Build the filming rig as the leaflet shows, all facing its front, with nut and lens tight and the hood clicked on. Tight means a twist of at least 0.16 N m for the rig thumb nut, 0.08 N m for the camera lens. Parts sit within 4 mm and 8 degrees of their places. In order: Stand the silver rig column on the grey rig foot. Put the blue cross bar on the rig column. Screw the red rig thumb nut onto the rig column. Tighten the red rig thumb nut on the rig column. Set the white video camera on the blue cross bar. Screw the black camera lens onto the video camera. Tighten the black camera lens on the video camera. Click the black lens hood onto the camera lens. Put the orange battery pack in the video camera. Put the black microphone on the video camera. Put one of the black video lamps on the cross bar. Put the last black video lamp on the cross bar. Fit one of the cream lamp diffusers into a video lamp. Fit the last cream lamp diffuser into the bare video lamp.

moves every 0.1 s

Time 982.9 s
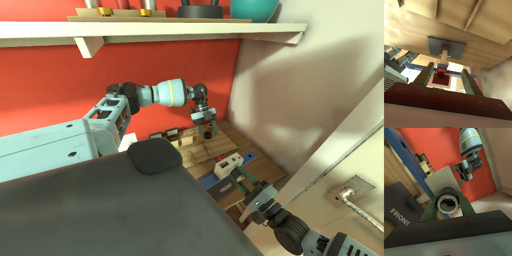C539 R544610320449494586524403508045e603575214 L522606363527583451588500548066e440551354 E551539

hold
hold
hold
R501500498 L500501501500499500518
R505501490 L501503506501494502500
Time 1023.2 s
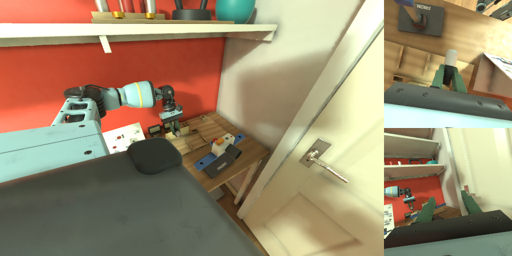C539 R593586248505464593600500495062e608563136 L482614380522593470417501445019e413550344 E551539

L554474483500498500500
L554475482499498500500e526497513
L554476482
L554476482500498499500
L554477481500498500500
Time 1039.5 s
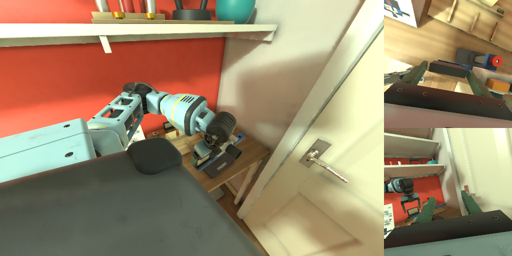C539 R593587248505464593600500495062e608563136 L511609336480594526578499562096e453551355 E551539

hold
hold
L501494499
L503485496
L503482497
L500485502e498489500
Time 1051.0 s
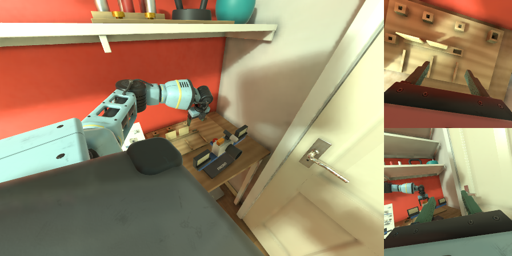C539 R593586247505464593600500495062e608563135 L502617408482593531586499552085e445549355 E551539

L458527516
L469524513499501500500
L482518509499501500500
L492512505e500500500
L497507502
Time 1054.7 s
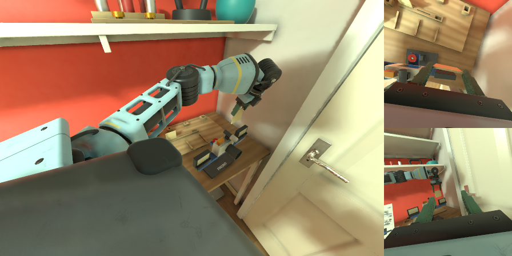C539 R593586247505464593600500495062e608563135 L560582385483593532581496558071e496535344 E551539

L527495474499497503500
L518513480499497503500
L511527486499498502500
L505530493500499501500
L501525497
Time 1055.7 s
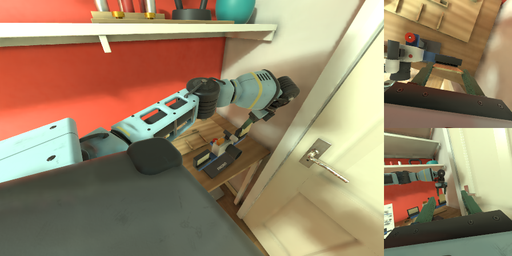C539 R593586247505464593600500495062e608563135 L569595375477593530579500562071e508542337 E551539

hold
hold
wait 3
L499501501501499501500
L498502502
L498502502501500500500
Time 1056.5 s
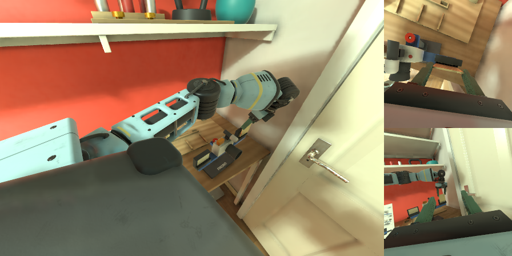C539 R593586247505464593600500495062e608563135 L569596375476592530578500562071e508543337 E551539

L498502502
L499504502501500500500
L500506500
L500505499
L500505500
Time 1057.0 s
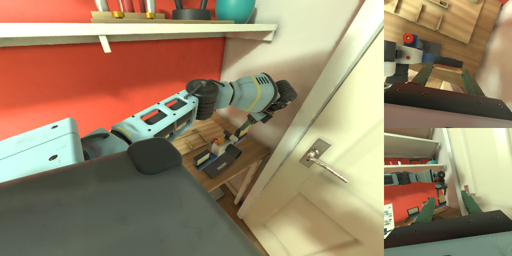C539 R593586247505464593600500495062e608563135 L568598376476592531578499562071e507544338 E551539

L500505501
L500505500
L500505500
L500505500
L500506500
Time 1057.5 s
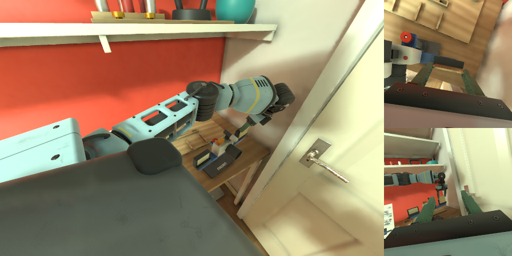C539 R593586247505464593600500495062e608563135 L568601376476592532578499562071e507545338 E551539

L500505500
L500506500
L500505500
hold
hold
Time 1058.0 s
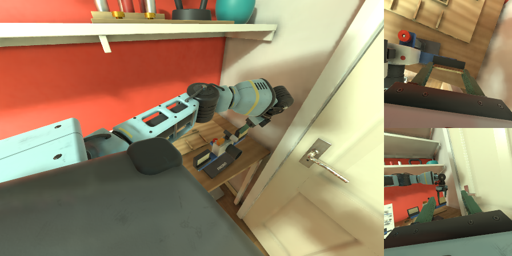C539 R593586247505464593600500495062e608563135 L568603376476592532578499562071e507546338 E551539

L499500500500500500515
hold
hold
L500500500
L502495498
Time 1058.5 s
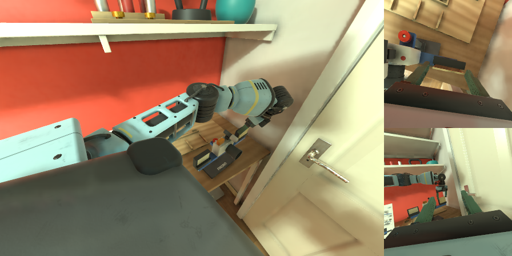C539 R593586247505464593600500495062e608563135 L568603376476592532578499562086e507546338 E551539

L504485495
L502479496499500500500
L494482500498500498500
L481489509496501497504
L467497517494503495500
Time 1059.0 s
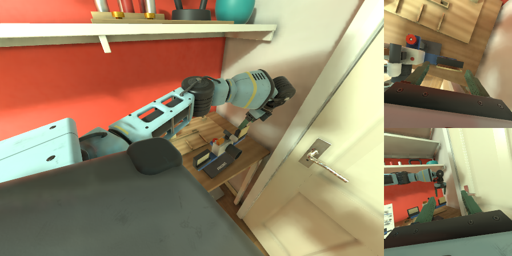C539 R593586248505464593600500495062e607563136 L565595376479593529579499561089e502542341 E551539

L456504522494503494500
L449508523494503495500
L446511522494503496500
L445513521494502496500
L445515520495502496500e444504510
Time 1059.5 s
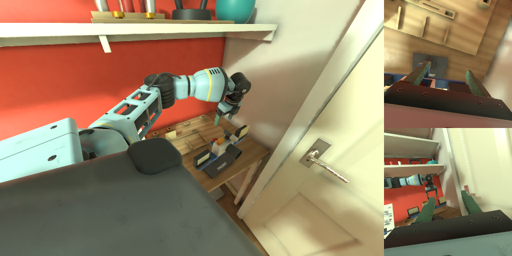C539 R593586247505464593600500495062e608563135 L538600388489598519582498557090e470544354 E551539

L445516519496502497500
L444515517496501497500
L444517515495501498500
L444517514495502498500
L444518513496502498500
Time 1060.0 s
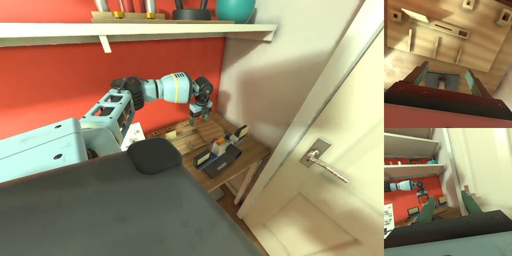C539 R593586247505464593600500495062e608563135 L507609397495599511584498554090e442548354 E551539

L444519512496502498500
L444520511495502498500
L446521509495501498500
L448523507496501499500
L454523505496502499500
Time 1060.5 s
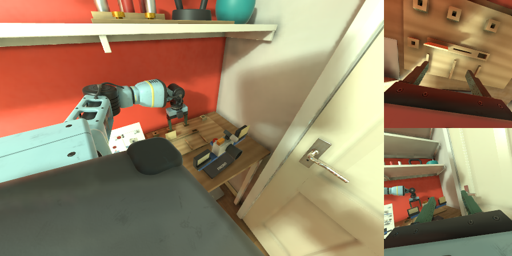C539 R593586247505464593600500495062e608563135 L476621402499600503586499552090e422551348 E551539

L466521503
L479518502498501500500
L490513501
L497508500
hold
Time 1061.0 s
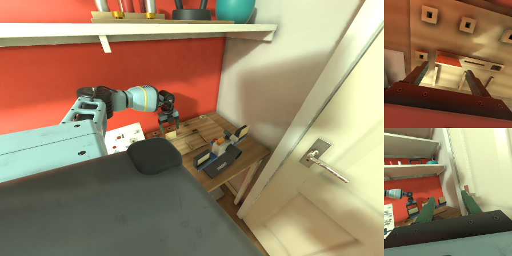C539 R593586247505464593600500495062e608563135 L466629403500600500587501550090e419552347 E551539

hold
hold
L500509501500499499500
L500518503
L500518502
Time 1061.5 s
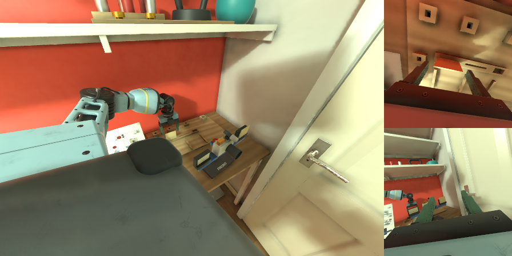C539 R593586248505464593600500495062e608563135 L466634404500600500586500551090e420553347 E551539

L501511501500500499460
L500505500500500499460
L500501500500500500460
L500500500500500500460
L500500500500500500490
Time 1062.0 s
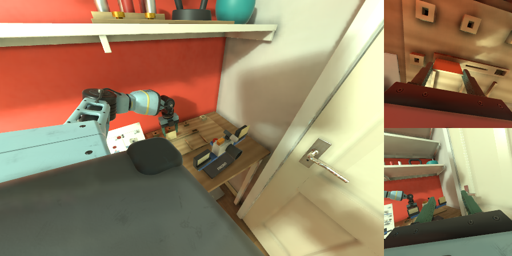C539 R593586248505464593600500495062e608563135 L466636404501600499586499551071e421554347 E551539

L500500500500500500490
L500498500500500500490
L500489500
L500479499
L503473493
L507470486
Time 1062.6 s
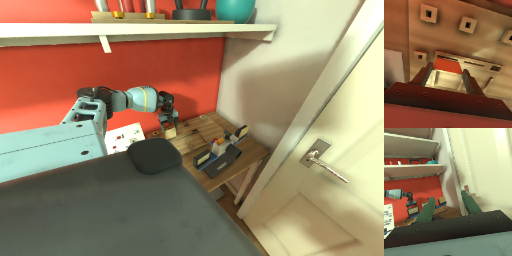C539 R593586247505464593600500495062e608563135 L466629403501600499586499551071e418552346 E551539

L514466476501499499500
L520464465
L522464458501499499500
L524466456500498499500
L525469456500498499500
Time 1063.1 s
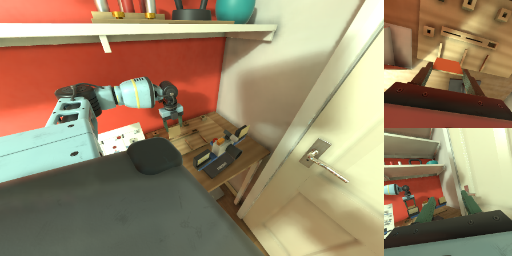C539 R593586248505464593600500495062e608563136 L477609384503600502585497553071e410549342 E551539

L527471455500499499500
L527472453500499499500
L528473453499498499500
L529474453499498499500e516495510
L530475453500498500500e522492513
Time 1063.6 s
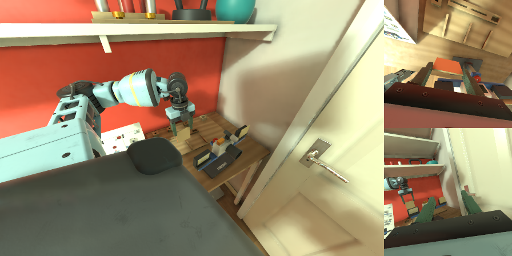C539 R593587248505464593600500495062e608563136 L492594359505600503583495555071e414547344 E551539

L531477453e529490515
L531480454500498501500
L531484456500497501500
L531491460499497501500
L526503472499497502500
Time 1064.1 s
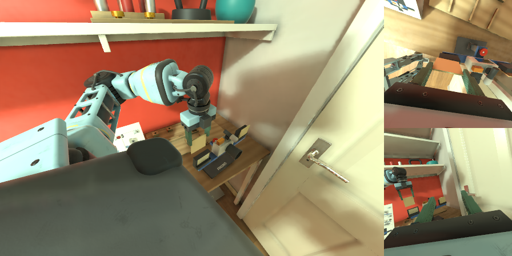C539 R593586247505463593600500495062e607563135 L508584334503600504580496559071e433541352 E551539

L520513484499497503500
L512522496499498503500
L505526503500498502500
L501520504500499501500
L500511502
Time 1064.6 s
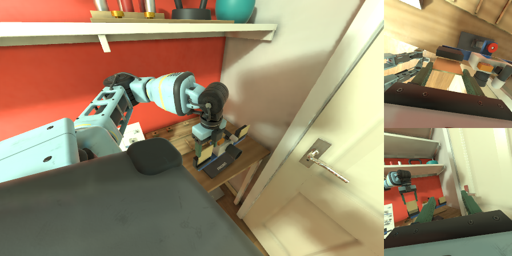C539 R593586247505464593600500495062e607563135 L514594331498600503578500562071e442544354 E551539

L500505500
hold
L500500500
hold
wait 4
L499501501
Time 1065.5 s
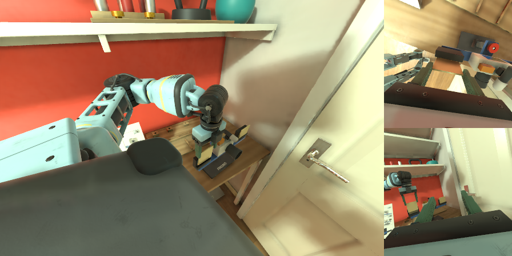C539 R593586247505464593600500495062e607563135 L514595332498600503578500562071e442544354 E551539

L499502502
L499503502
L499503502
L499504501
L499505500
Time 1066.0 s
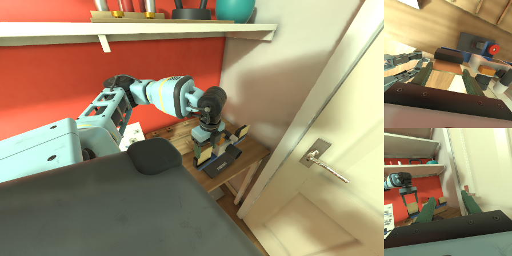C539 R593586247505464593600500495062e607563135 L514597332498600503578500562071e441545354 E551539

L500505500
L500505500
L500505500
L500505500
L500505500
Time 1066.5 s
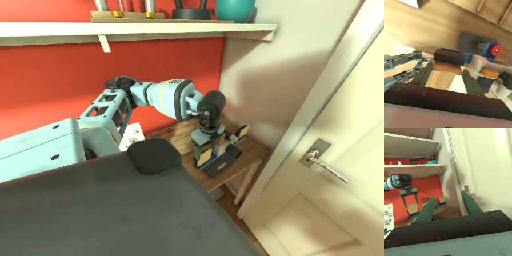C539 R593586247505464593600500495062e607563135 L514600332498600503578500562071e441546354 E551539

L500505500
L500505500
L500505500
L500504500
L500504500e498498500
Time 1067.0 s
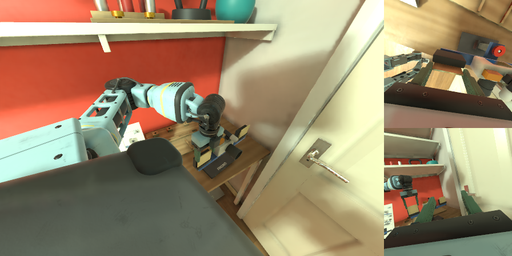C539 R593586247505464593600500495062e608563135 L514603332498600503578500562071e441547354 E551539

L500505500
L500504500
L499503500500499500500
hold
L500501500500500500500
hold
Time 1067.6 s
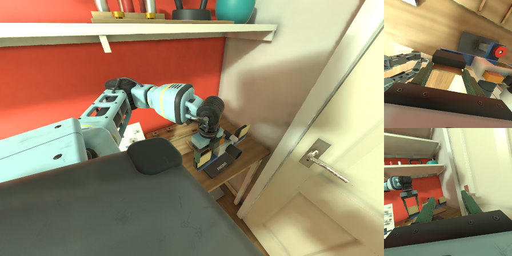C539 R593586247505464593600500495062e608563135 L514604333499600503578499563071e441547354 E551539

L500500500500500500515
hold
hold
hold
L500495500
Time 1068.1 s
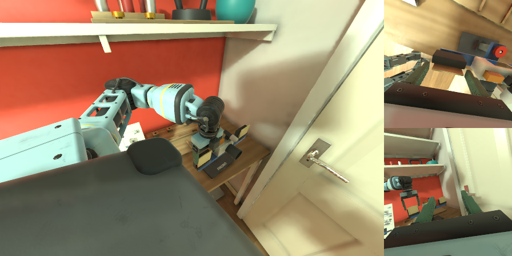C539 R593586247505464593600500495062e608563135 L514604333498600503578499563086e441547354 E551539

L500485500
L496478502
L487478505
L475481511500500500524
L462485516
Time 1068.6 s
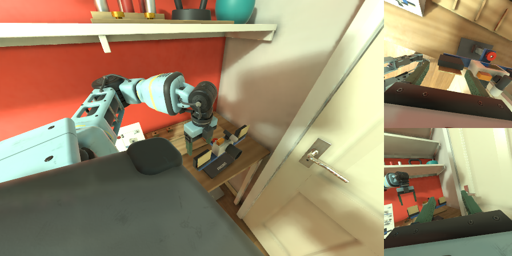C539 R593586247505464593600500495062e607563135 L508594335499600503578499563086e433544352 E551539

L459489517
L464491514
L474493510
L484495506500500501500
L492498503
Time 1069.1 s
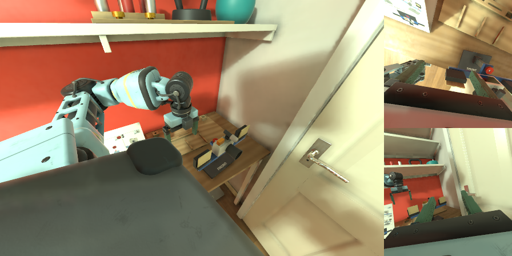C539 R593586247505464593600500495062e608563135 L491589342499600503578499563110e415545345 E551539

hold
hold
hold
hold
hold
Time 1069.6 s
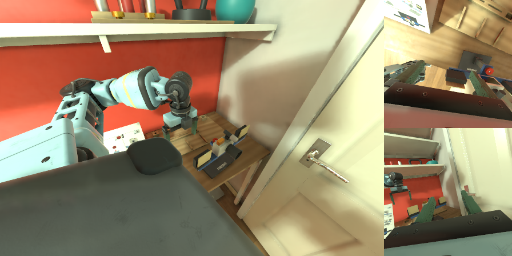C539 R593586247505464593600500495062e608563135 L490589342498600503578499563110e415546345 E551539

hold
hold
hold
hold
hold
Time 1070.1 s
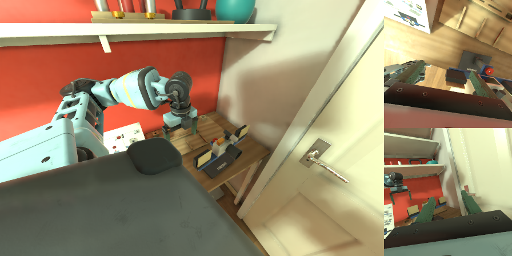C539 R593586247505464593600500495062e608563135 L490590342498600503578499563110e415546345 E551539

done
